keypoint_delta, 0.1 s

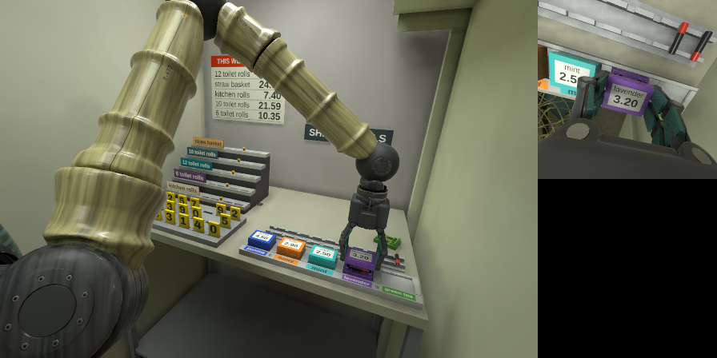R 239 347 513, 0 100 -1, 92 0 -40, 65. Camera 1249, 1 30 95, 100 -4 0

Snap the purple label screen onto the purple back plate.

R500503501509500496492500503
